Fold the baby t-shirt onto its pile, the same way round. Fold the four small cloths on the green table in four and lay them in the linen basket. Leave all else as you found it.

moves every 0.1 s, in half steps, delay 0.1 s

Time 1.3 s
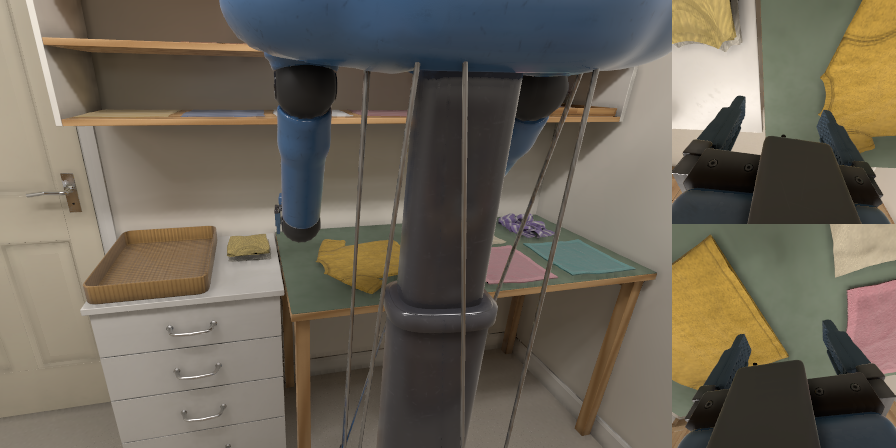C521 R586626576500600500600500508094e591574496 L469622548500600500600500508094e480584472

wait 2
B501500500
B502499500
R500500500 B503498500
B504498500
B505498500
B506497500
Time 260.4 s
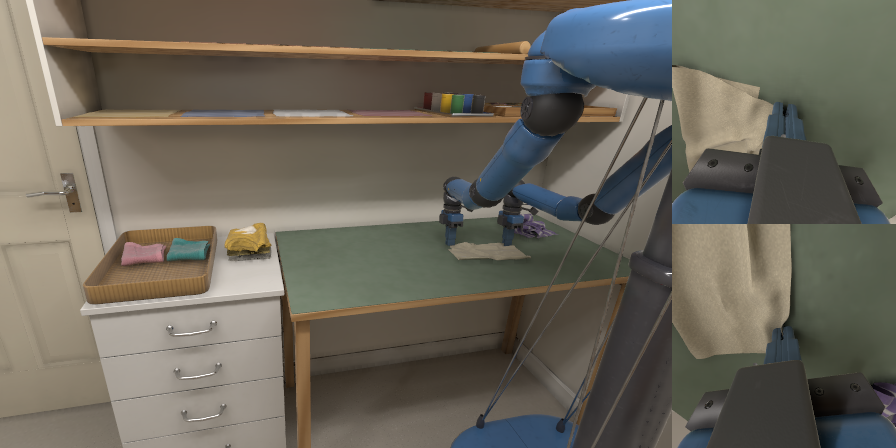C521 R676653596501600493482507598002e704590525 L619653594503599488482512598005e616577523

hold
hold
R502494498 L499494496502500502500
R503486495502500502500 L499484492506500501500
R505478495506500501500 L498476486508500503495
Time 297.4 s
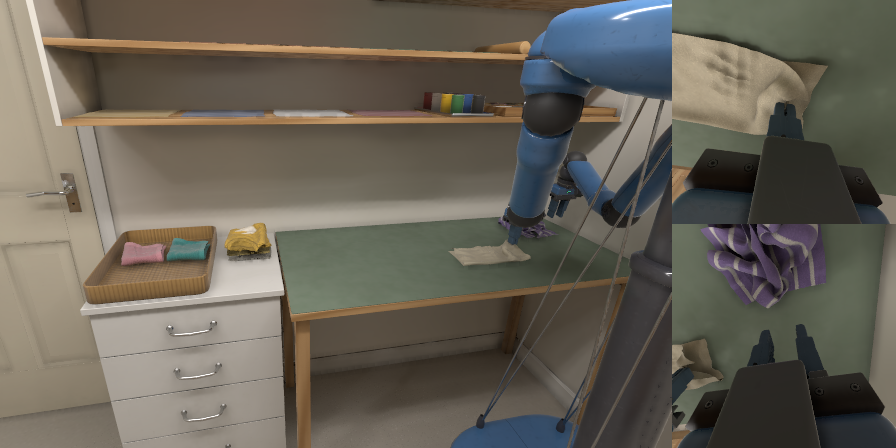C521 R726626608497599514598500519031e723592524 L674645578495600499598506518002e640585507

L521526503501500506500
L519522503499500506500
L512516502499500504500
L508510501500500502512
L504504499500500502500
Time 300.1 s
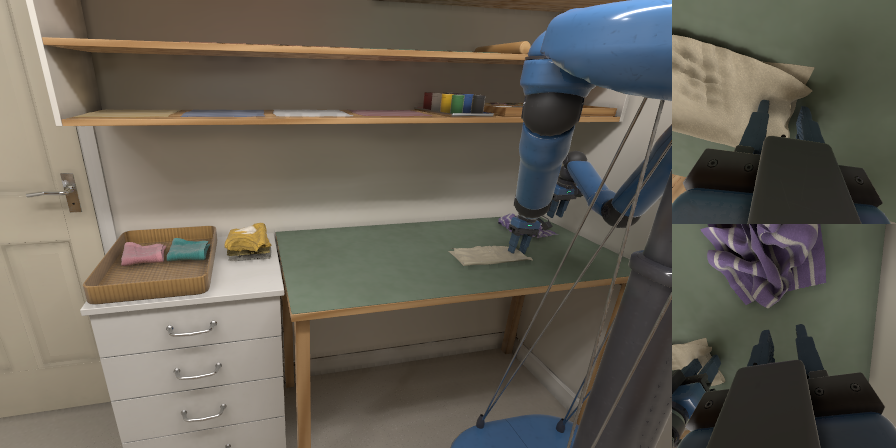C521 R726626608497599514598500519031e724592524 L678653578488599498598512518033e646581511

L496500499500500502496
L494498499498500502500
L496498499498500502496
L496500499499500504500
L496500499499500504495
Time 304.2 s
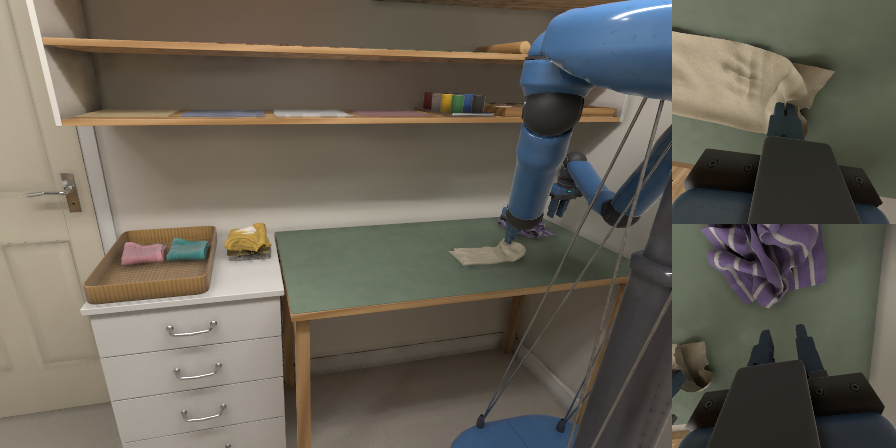C521 R726626608497599514598500519031e724592524 L668642576493600499598507519002e638588505

hold
R489500493 L498496500501500494500
R474500486498500500500 L496492499502500488500
R461502479496500501500 L490490497503500481500
R452506474494500503500 L485488496505500475500
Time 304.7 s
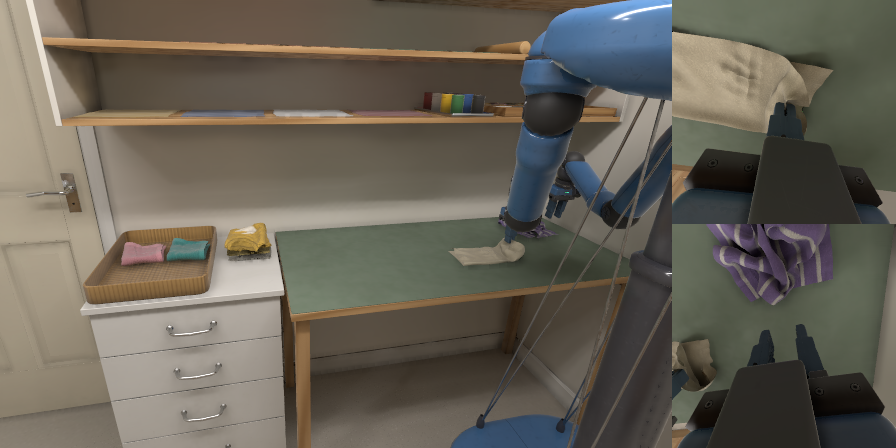C521 R721626606497599512598501519031e722593523 L667641576501600500598498519002e635590503

R448510473494500503500 L485488496506500473500
R448510473496500503500 L485490496506500473500
R450510475496500503500 L483492496504500473500
R452514474494500503500 L481492497504500473500
R452516474494500503500 L481492497506500473500
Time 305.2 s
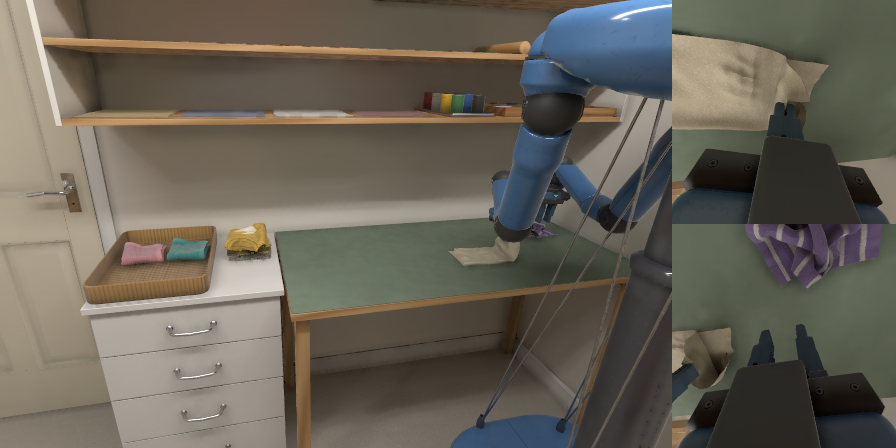C521 R708629600495600508598504519031e718595519 L663638575525597505595475518002e628594498

R450516475494500503500 L481494497506500473500
R452516476494500503500 L479496495504500473500
R452518476 L479496495504500473500
R453520478496500501500 L479498495505500477500
R455524480496500501500 L481498497505500479500
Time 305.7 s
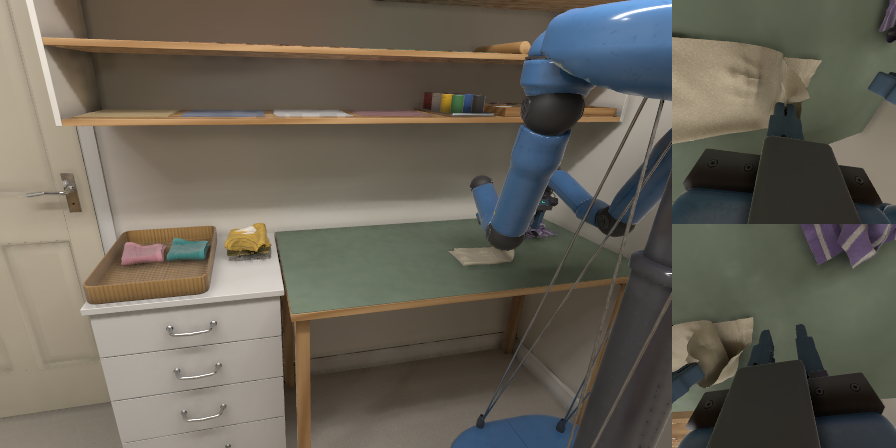C521 R694634593493600504598506518031e714596515 L658637574549587509585451516002e620597491

R455526480496500499500 L485500496504500483500
R455528480 L490500497503500490500
R461528483498498498500
R468526486496500499500
R476520489
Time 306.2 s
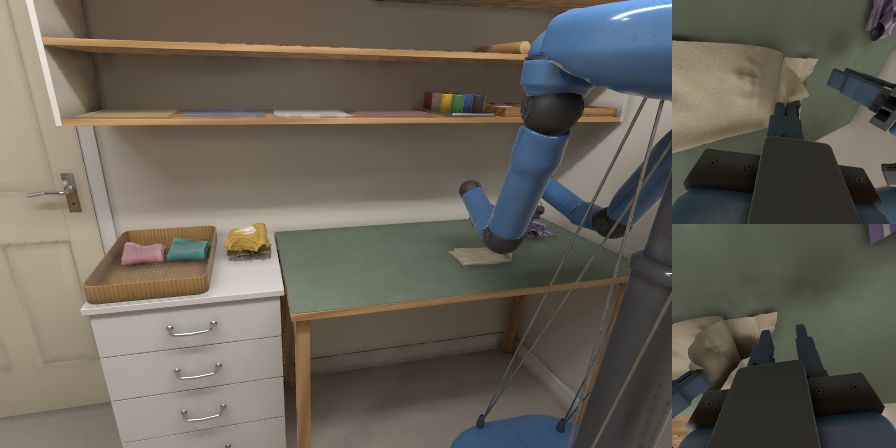C521 R681643588495600500598505518031e710597513 L655637574558581511580441515002e617599488

R483514492
R491506495
hold
hold
hold
R495512505500510498500
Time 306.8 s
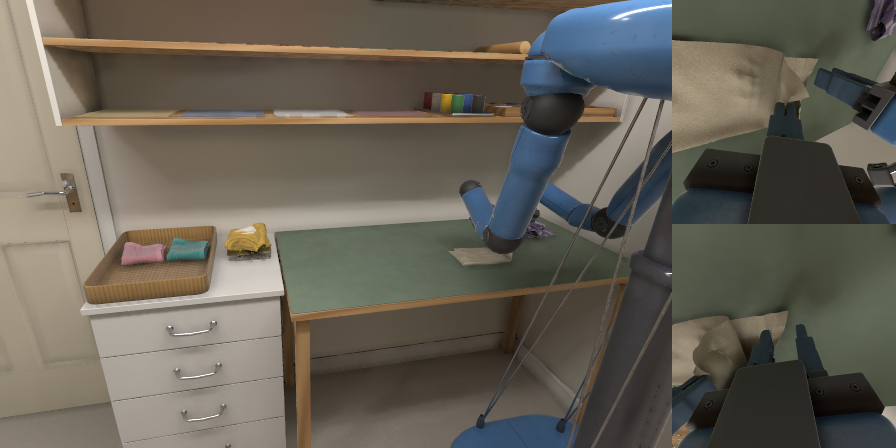C521 R679645587495600499598505518031e709597513 L655637574557581511580442515002e617599488

R489524510500522498500
R491526507500526498500
R496524503500526498500
R500520500500516498500
R500516500
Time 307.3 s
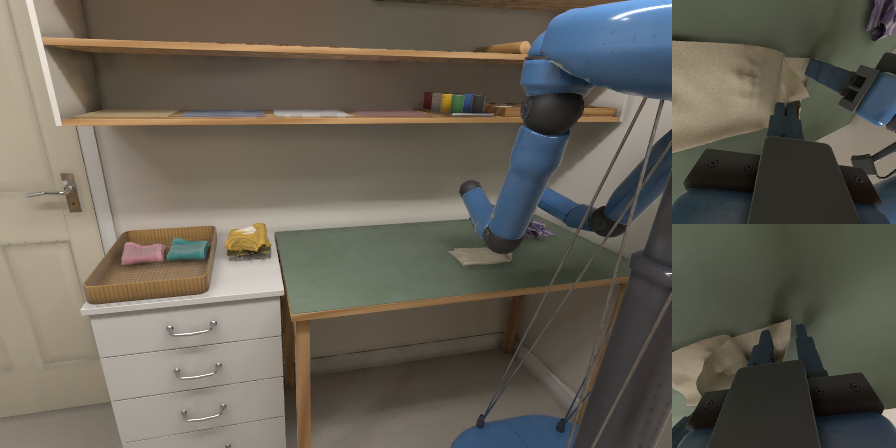C521 R677651588497600500600503498031e708596514 L655637574557581511580442515002e617599488

R500512500
R500508500
R500506500
hold
R500502500500500500497
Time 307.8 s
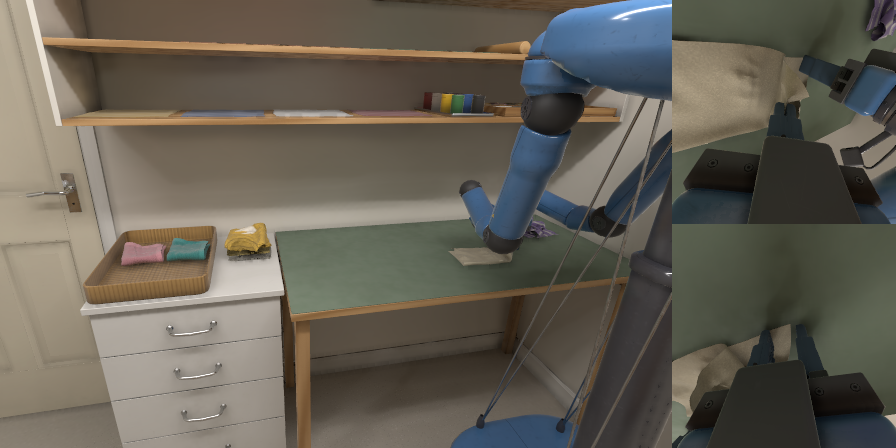C521 R677653588497600500600503498031e708596514 L655637574557581511580442515002e617599488

R500502500500500500494
hold
hold
hold
R500502500500500500497
hold
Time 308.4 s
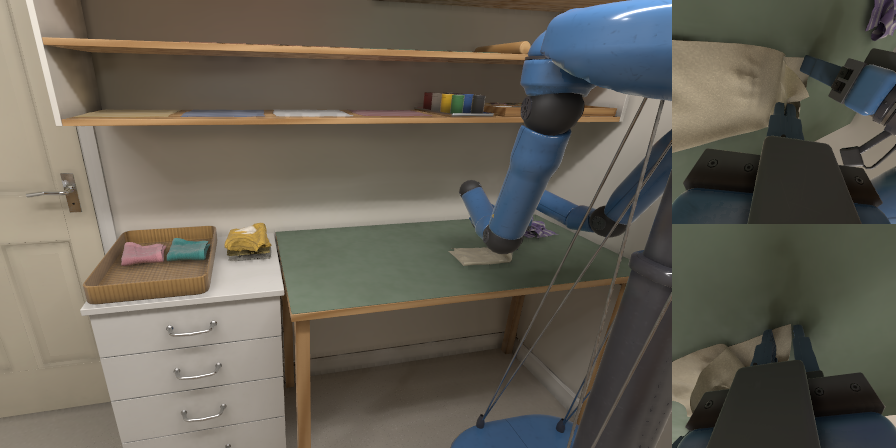C521 R677653588497600500600503498025e708596514 L655637574557581511580442515002e617599488

R498502498500500500496
R496502499
R496502499500500500496
R496502499
R496502499498500500497
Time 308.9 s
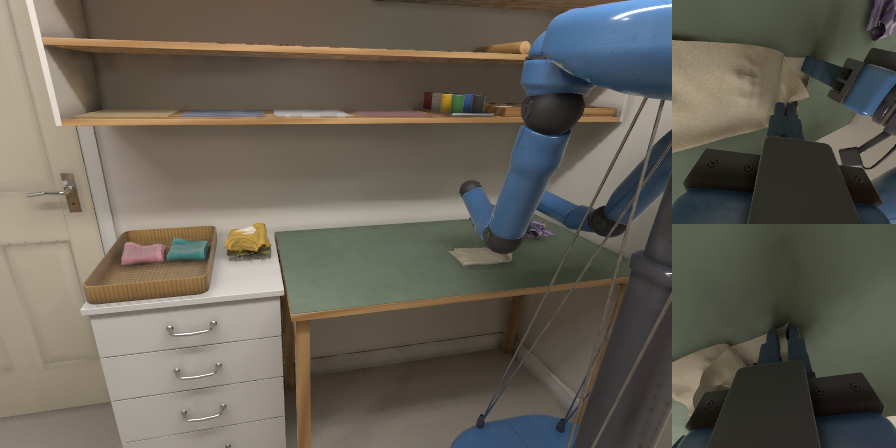C521 R676653588496600500600504498014e708596514 L655637574557581511580442515002e617599488

R494502499
R496502499500500500497
R496502499
R496502499500500500497
R494502499
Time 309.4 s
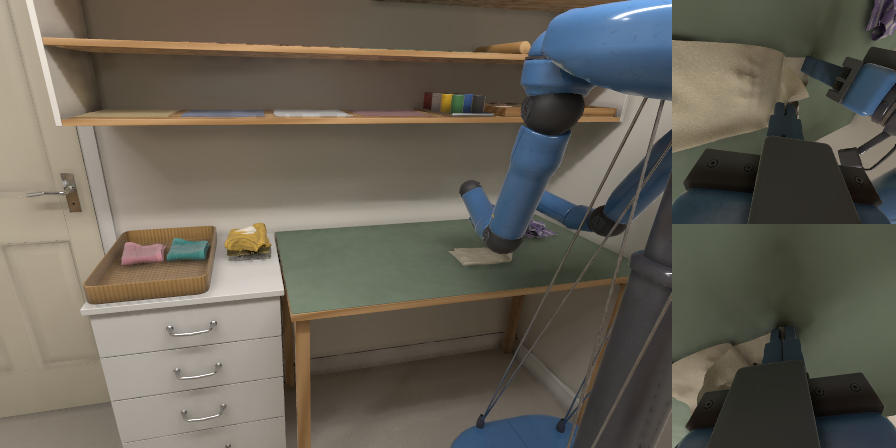C521 R675653588496600500600504497002e707596514 L655637574557581511580442515002e617599488

R494502499
R494502499
hold
hold
hold
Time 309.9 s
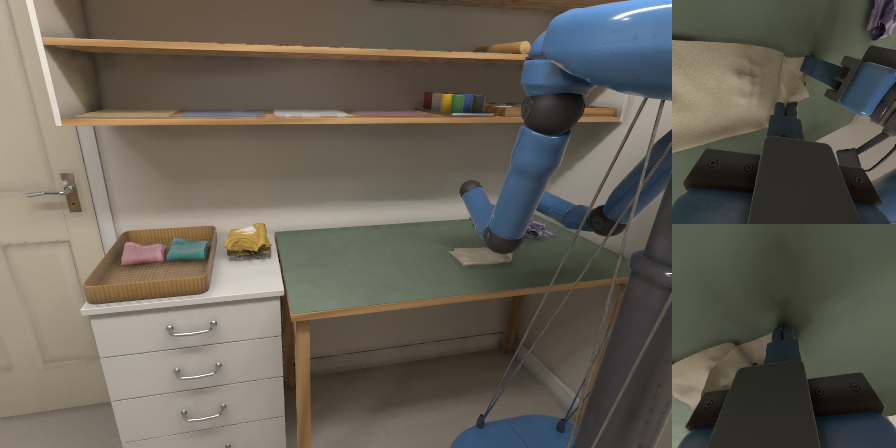C521 R674653588496600500600504497002e707596515 L655637574557581511580442515002e617599488

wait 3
R497496496498496502500
R497488494499494506500
R497480494500492512500
R495474493498490514500 L500498500
R495470495500490514500
R494470497504490514500
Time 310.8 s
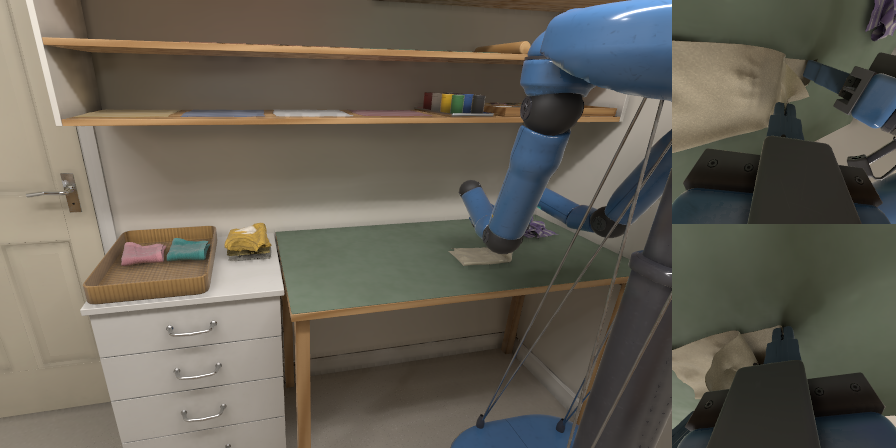C521 R673649587489599498599511503002e709596513 L655637574557581511580442515002e617599488

R492472497506488513500
R490472497506488511500
R490474499505490509500
R490478499503490510500
R492484499503492508500
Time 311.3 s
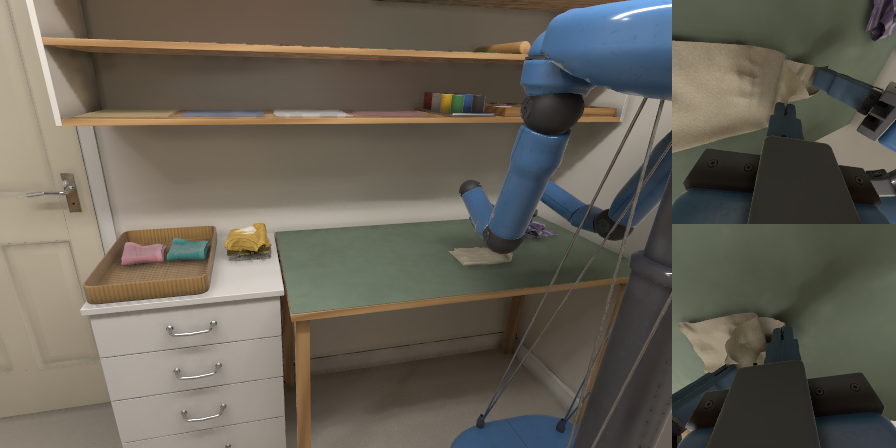C521 R671641586476597502596523515002e711598511 L655636574557581511580442515002e617599488

R494490499503496506500
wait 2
R500500500
hold
R498498500
R496494499 L494496497
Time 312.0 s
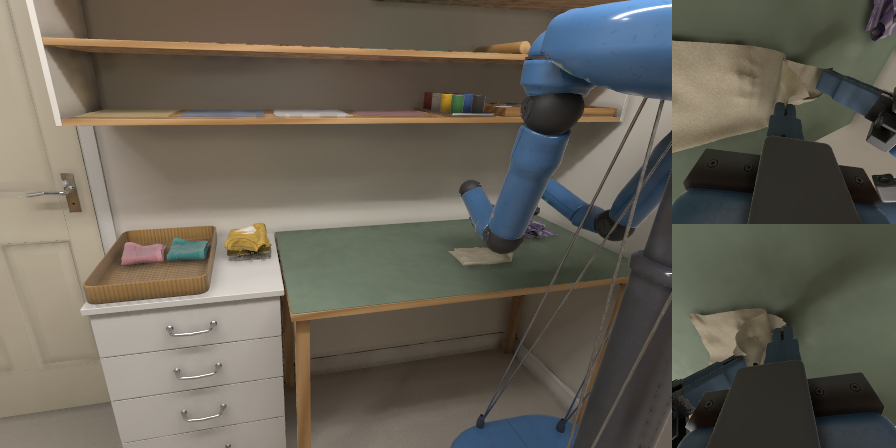C521 R669639586473596502595526518002e711598511 L655637574557581511580442515002e617599488

R490490497502500500500 L485490496
R483486496 L477488495
R479484495502500500500 L473488492
R477482495504500499500 L471490492
R477484495 L471494492
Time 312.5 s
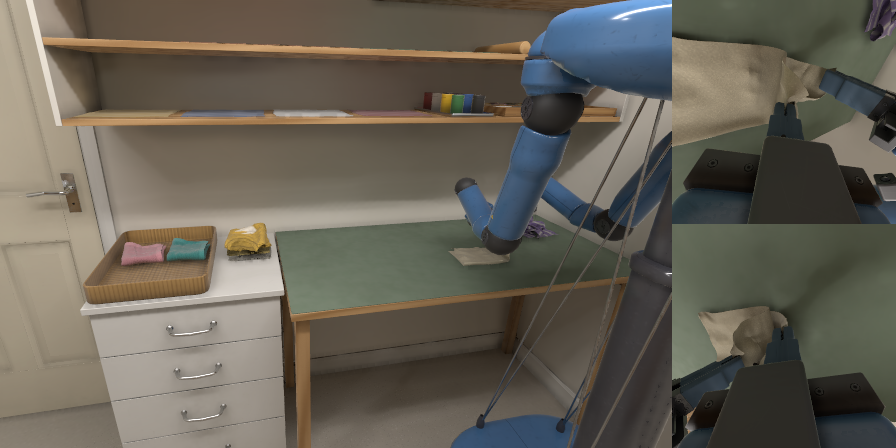C521 R665635586473596504595525519002e709598511 L648634572558581511580441515002e615599487

R477488495502500498500 L469498494
R475490493504500497500 L471504494
R473490494504500499500 L471512492
R473492494504500499500 L471516492
R473492496504500497500 L471516494
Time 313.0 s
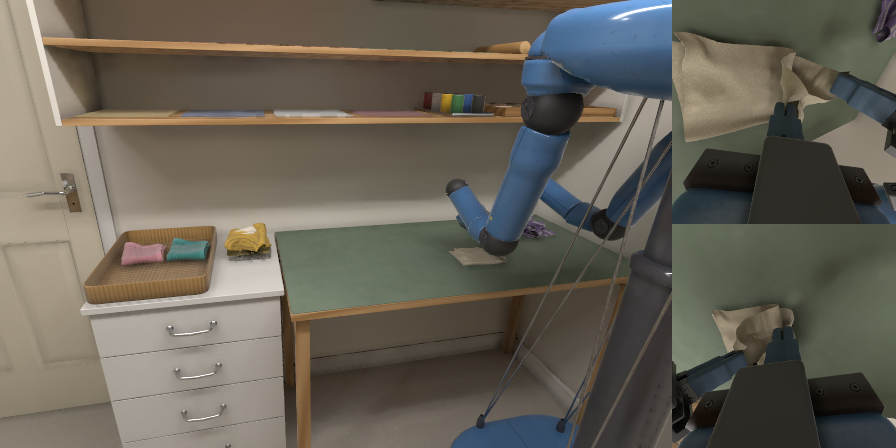C521 R658633584475597507595523519002e706597510 L640636571558581511580441515002e613600485

R473494494504500497500 L473518494
R473498494 L473518494
R473500494502500498500 L473518494
R473500494501500496500 L475520493
R473502494501500496500 L475520493
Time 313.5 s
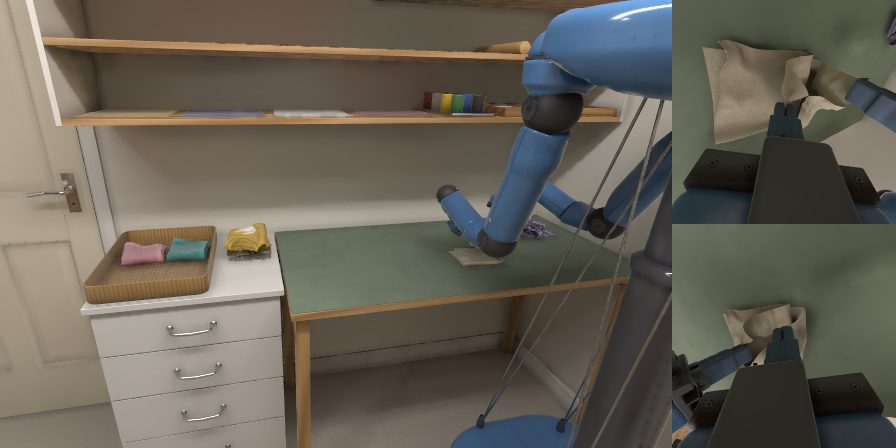C521 R650632583478597510596520520002e703596511 L632641569558581511580441515002e612600484

R473504494 L475520493
R473504494502500498500 L477520493
R477504495 L479520495
R481506497 L481516497
R485504496500500500500 L486512498
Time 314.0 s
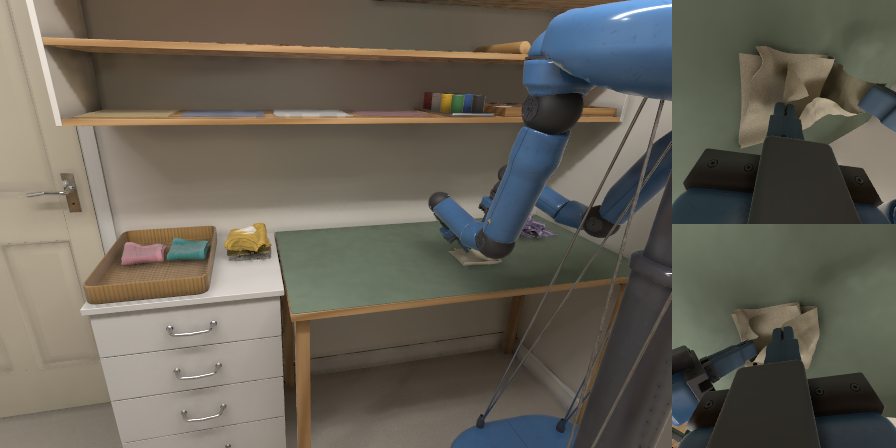C521 R643634581480597511596518520002e700595511 L626647568558581511580441515002e610600483

R490502497 L490508497
R496502499 L496504499
hold
R500500500
hold
hold
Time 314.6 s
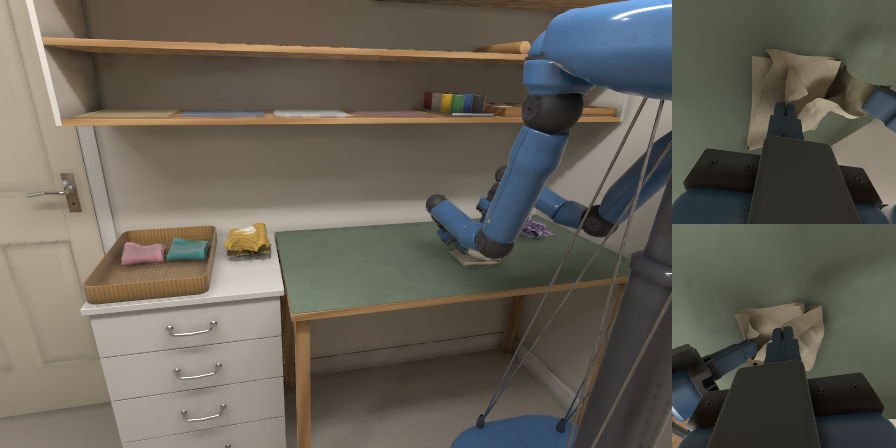C521 R642634581480597511596518520002e699595512 L625648567557581511580442515002e610600483

L496502499
L492504499
L492504499
L492504497500500500510
L496502499500500500509
